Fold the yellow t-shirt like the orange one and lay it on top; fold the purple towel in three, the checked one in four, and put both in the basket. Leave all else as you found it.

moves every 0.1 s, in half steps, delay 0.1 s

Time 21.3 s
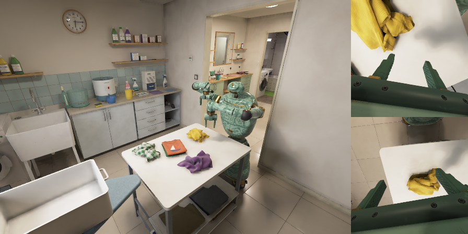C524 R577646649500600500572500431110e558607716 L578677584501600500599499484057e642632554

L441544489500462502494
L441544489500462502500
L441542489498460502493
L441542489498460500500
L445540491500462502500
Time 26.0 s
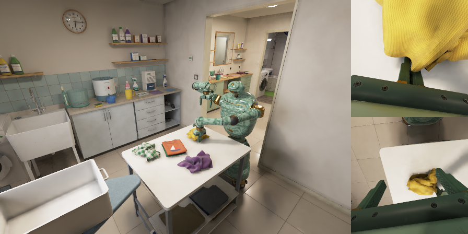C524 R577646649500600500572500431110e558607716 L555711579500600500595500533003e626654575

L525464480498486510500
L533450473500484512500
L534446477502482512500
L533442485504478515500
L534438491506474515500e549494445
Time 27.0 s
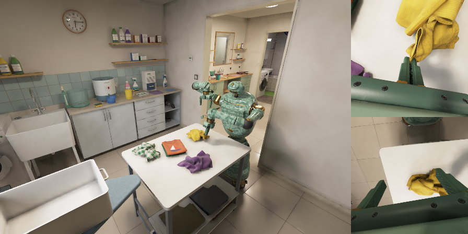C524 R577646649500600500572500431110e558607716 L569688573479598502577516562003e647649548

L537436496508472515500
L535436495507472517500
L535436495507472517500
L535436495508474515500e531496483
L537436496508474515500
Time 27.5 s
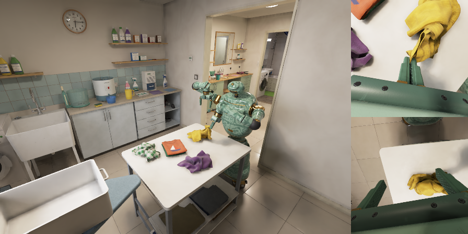C524 R577646649500600500572500431110e558607716 L579670572462592501554521582003e658647540

L537436496508472515500
L533434497509472518500
L521424505511476518500
L512416514513480518500
L505410517515482521500
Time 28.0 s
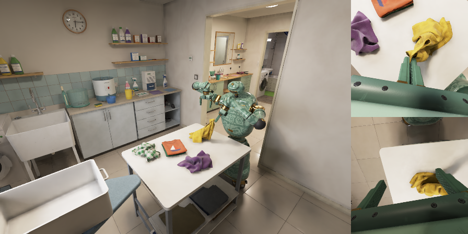C524 R577646649500600500572500431110e558607716 L587653571448585498529520593003e665643537

L503410517515482521500
L503408517515484521500
L503408519515484521500
L505408519517482521500e486470512
L505408517515482521500e486472512
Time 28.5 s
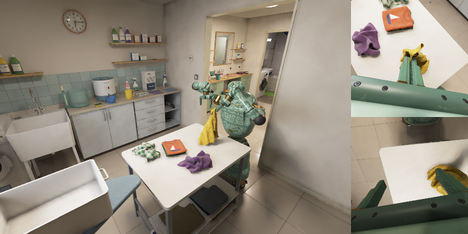C524 R577646649500600500572500431110e558607716 L588629575434575499511511599003e664635539

L506408515515482521500
L506410515515482521500
L505408517515482521500e502450514
L504414515513482520500e501450516
L502444510508490513500e505470509
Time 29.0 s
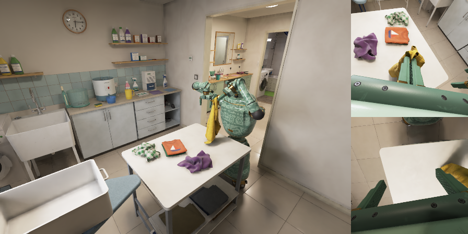C524 R577646649500600500572500431110e558607716 L589605579422562497494497600003e661624543

Le502492502
L502496500
hold
hold
L502500502500498500500
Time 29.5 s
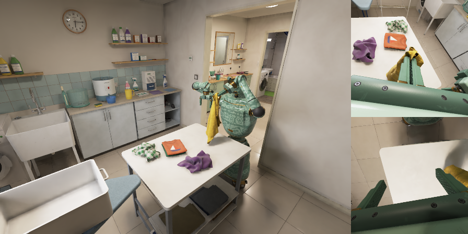C524 R577646649500600500572500431110e558607716 L589598581418558496490493599003e662620544

L502500500
hold
hold
hold
hold
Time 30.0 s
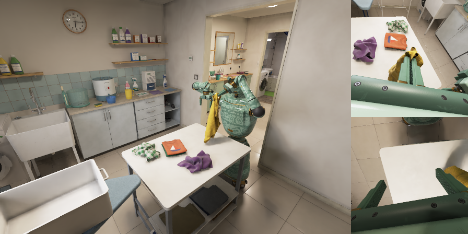C524 R577646649500600500572500431110e558607716 L590598581418558495489493599003e662620544

hold
hold
hold
hold
hold
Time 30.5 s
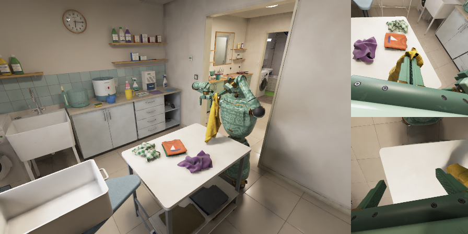C524 R577646649500600500572500431110e558607716 L590598581418558495489493599003e662620544

hold
hold
hold
hold
hold
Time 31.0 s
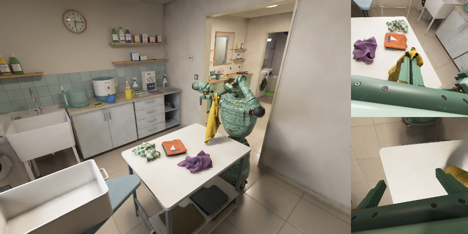C524 R577646649500600500572500431110e558607716 L590598581418558495489493599003e662620544

hold
hold
hold
hold
hold
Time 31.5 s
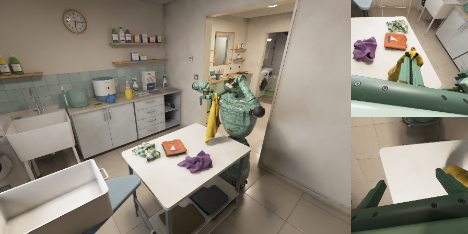C524 R577646649500600500572500431110e558607716 L590598581418558495489493599003e662620544

hold
hold
R503504496493514495497 L500492502500496502500
R503510492487528492493 L498484502499492504500
R502514490483534489500 L496480501499490504500e507472509
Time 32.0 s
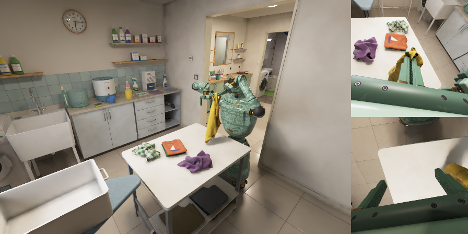C524 R578647648502600497568496426103e558608717 L589597581418557494488493599003e662619544

R502512490483534489497 L496482499500488502500e513472506
R502510488483534489500 L498482498499488504500e511476506
R502512488481534489497 L498482500499490504500e507476509
R500512490481534489500 L496482501499490504500e506474511
R500510490483532489496 L496482501500490502500e504474513
